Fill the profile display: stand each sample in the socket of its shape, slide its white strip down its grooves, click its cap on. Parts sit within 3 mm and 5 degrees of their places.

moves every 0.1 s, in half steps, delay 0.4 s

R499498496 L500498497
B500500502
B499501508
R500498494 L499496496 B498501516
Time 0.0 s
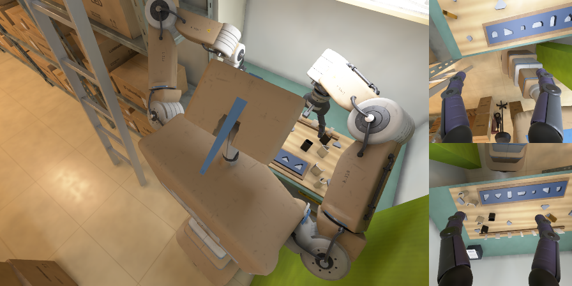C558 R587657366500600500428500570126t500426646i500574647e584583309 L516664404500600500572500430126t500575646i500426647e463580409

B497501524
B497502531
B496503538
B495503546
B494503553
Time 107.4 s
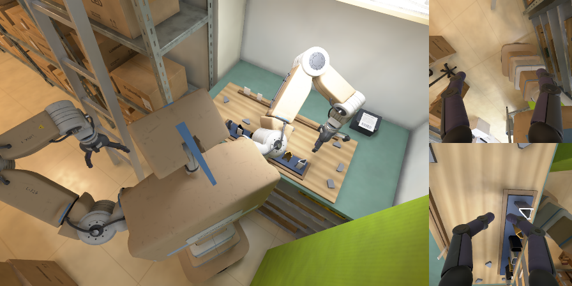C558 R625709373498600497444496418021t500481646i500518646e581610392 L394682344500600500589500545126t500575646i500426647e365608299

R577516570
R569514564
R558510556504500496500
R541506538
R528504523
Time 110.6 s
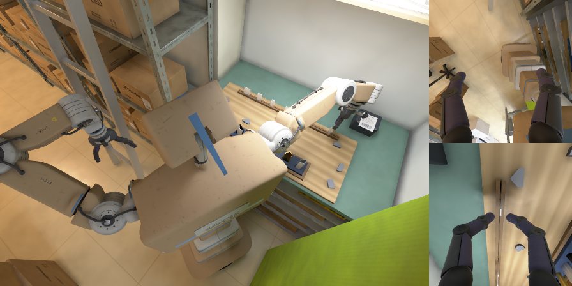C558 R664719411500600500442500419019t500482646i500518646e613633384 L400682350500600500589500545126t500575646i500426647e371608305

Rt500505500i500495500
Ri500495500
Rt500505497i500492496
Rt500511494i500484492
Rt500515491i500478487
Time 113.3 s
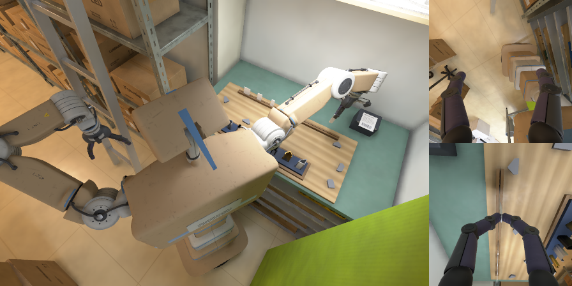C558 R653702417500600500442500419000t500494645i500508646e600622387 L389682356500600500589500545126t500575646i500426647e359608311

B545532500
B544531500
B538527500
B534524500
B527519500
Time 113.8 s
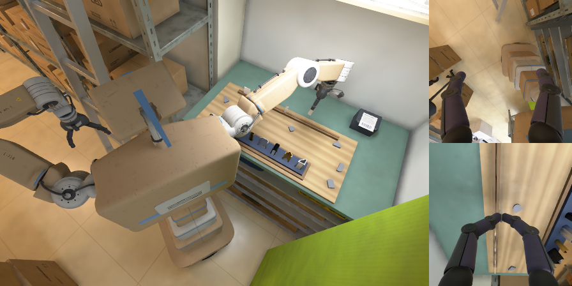C558 R630702430500600500442500419000t500494645i500508646e580623398 L365682369500600500589500545126t500575646i500426647e339608322

B518513500
B509506500
hold
hold
hold
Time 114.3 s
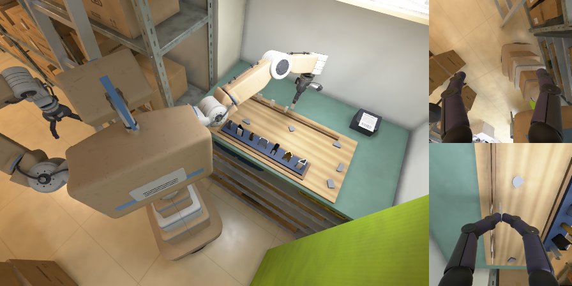C558 R610702440500600500442500419000t500494645i500508646e559623409 L345682379500600500589500545126t500575646i500426647e318608334

hold
hold
hold
hold
R499496493
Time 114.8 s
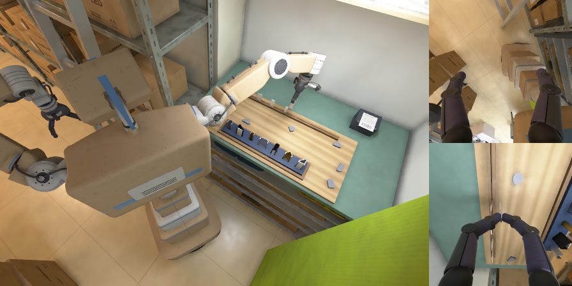C558 R609702441500600500442500419000t500494645i500508646e556623411 L345682380500600500589500545126t500575646i500426647e315608335

R491494478
R480492458
R467486432
R457482414499500501500
R452482402
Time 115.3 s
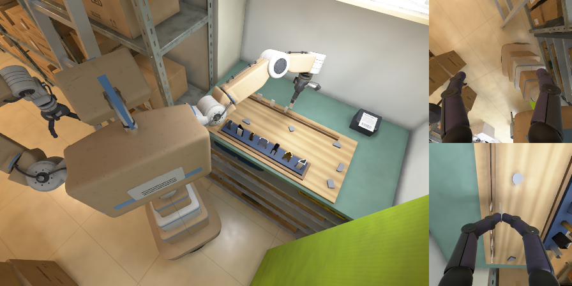C558 R609702440500600500442500419000t500494645i500508646e556623411 L345682380500600500589500545126t500575646i500426647e315608335

R452484399497500503500
R452484399
R452484397
R454484398497500503500
R452486397496500504500
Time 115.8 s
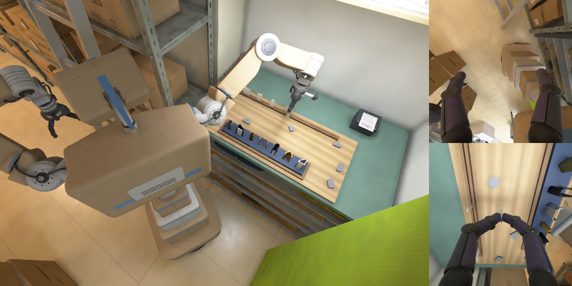C558 R599699420500600500442500419000t500494645i500508646e546611416 L344682380500600500589500545126t500575646i500426647e316608335

R451492398
R453502404
R462518418497498503500
R471532434
R483536458497500503500
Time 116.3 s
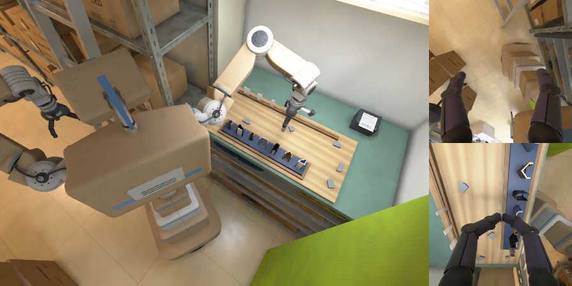C558 R585695390499600499442498419000t500494645i500508646e541608418 L344682380500600500589500545126t500575646i500426647e316608335

R491532478
R495518491
hold
hold
R500496497
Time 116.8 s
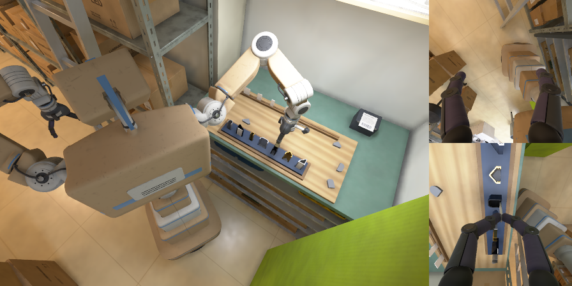C558 R579702377498600498442497419000t500494645i500508646e546612416 L345682380500600500589500545126t500575646i500426647e316608335

hold
R500498500
R500500503
R500502500
R500506497
R500508497i500478488
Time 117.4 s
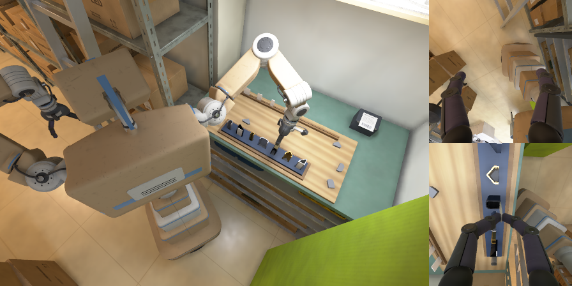C558 R578704376498600497442496419000t500494645i500508646e547613416 L345682380500600500589500545126t500575646i500426647e316608335

R499508499
R497506497
R499506496
hold
hold
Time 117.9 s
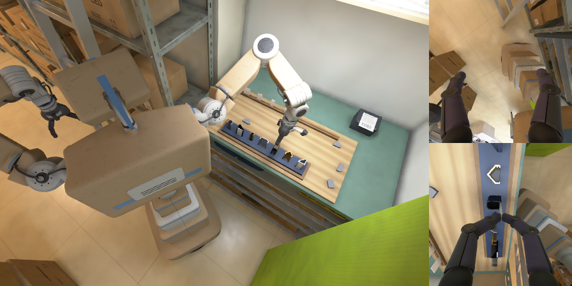C558 R578706377498600497442496419000t500494645i500508646e548614416 L345682380500600500589500545126t500575646i500426647e316608335

hold
R499510499
R499524499
R500532497
R502534496500498500500t500510495i500483492
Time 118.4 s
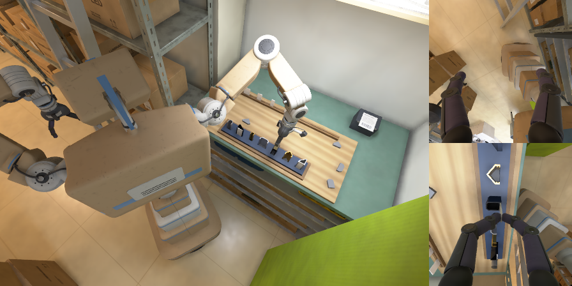C558 R578707377498600497442496419000t500494645i500508646e548615416 L345682380500600500589500545126t500575646i500426647e316608335

R499530496t500504499i500494498
R500522497t500499500i500501500
R499512499t500497500i500503500
R499504499t500495499i500505499
Rt500492500i500507500
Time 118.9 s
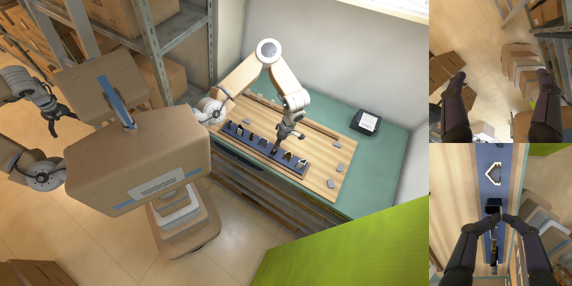C558 R579715377497600497443496418000t500494646i500508646e551619416 L345682380500600500589500545126t500575646i500426647e316608335

R499498496i500505500
Ri500502501
hold
R499494499t500496500i500503500
R498480504
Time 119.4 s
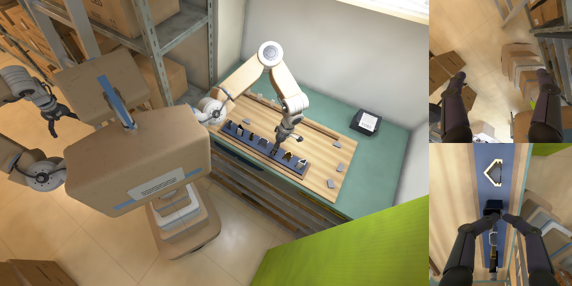C558 R578718377498600497443496418008t500488646i500513646e552620416 L345682380500600500589500545126t500575646i500426647e316608335

R498466516
R497462544
R495468573501500501500
R493482592
R493494600
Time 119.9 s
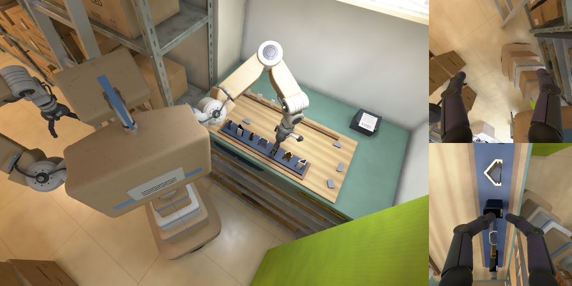C558 R578715378498600497443496418019t500481646i500518646e550618417 L345682380500600500589500545126t500575646i500426647e316608335

R494502599501500499500
R494504602e461486520
R494504599504500499500
R494502602
R493502597
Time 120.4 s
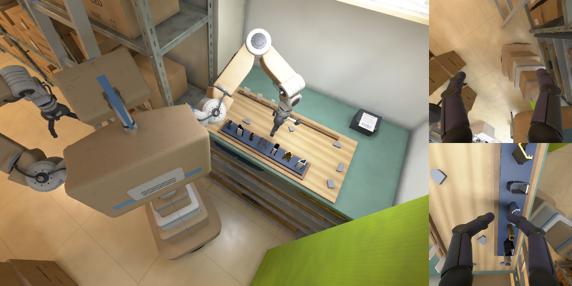C558 R577711401497600497443496418021t500481646i500519646e537612425 L345682380500600500589500545126t500575646i500426647e316608335

R493504600501500499500
R494504602
R493504597503500497500
R493504600
R494502599
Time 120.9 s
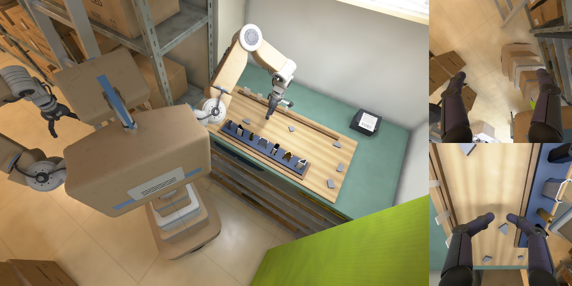C558 R576713426498600498443497418021t500481646i500519646e531611428 L345682380500600500589500545126t500575646i500426647e316608335

R494502599504500499500
R494504593
R495506582
R497506566
R497512544
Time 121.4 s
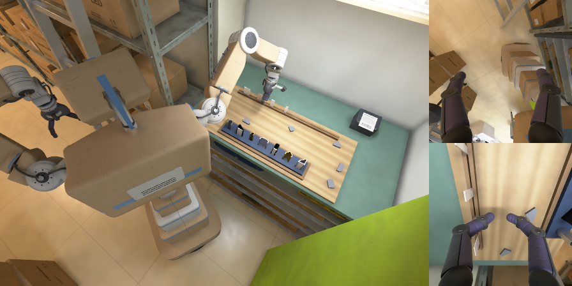C558 R574715457499600498442498418021t500481646i500519646e531617432 L344682380500600500589500545126t500575646i500426647e316608335

R498516524
R497510508
hold
hold
hold
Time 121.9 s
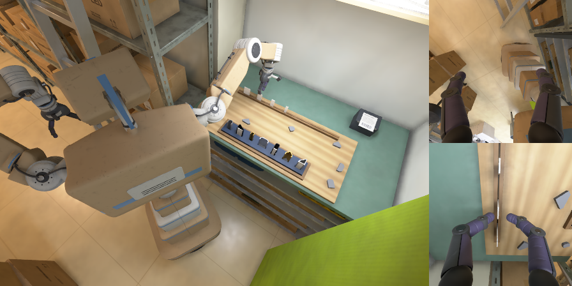C558 R573718475500600499442499418021t500481646i500519646e535627434 L345682380500600500589500545126t500575646i500426647e315608335

R500506497
R500516497t500505500i500495500
R499520496501502499500
R497518497t500505500
R497512497t500505500i500495500
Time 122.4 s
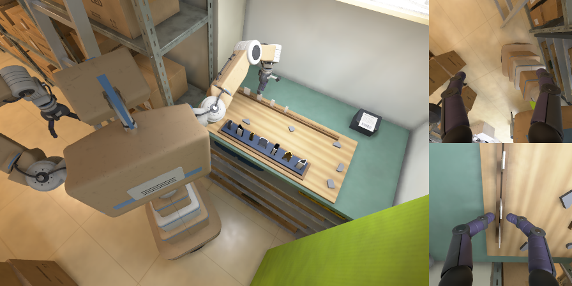C558 R573719476500600500442500418021t500481646i500519646e535628434 L344682380500600500589500545126t500575646i500426647e315608335

R500506497t500505500i500495500
Rt500505500i500495500
Rt500505500i500495500
Rt500505500i500495500
Rt500501500i500499500
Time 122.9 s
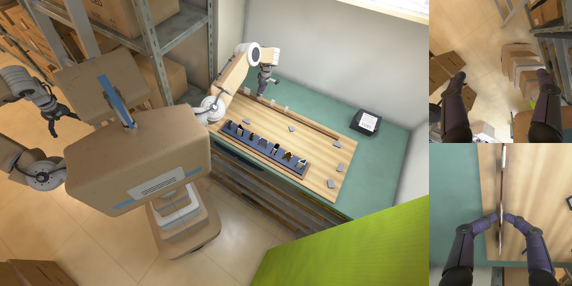C558 R573724476500600500442500419010t500487646i500514646e535630435 L345682380500600500589500545126t500575646i500426647e315608335

R497496497t500505497i500491496
Rt500511494i500483491
Rt500515492i500478488
Rt500514493
R499484496
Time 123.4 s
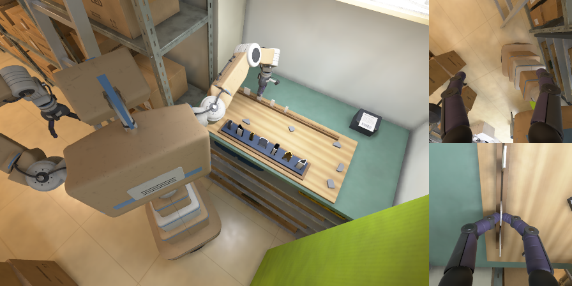C558 R573725476500600500442500419000t500492647i500509647e536631435 L344682380500600500589500545126t500575646i500426647e315608335

R499464496
R497438494
R499414493
R504404475
R509412445
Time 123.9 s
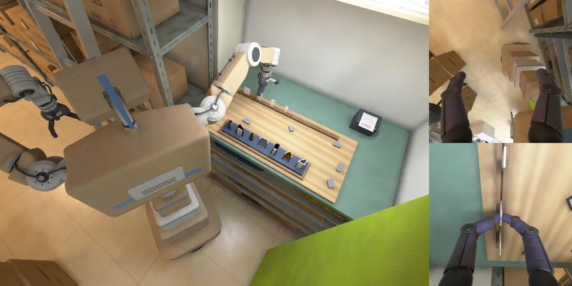C558 R573723476500600500442500419000t500494645i500507646e535630435 L345682380500600500589500545126t500575646i500426647e316608335

R514432418499500501500
R516452403
R517470396
R520480390e492466477
R522486389496500501500
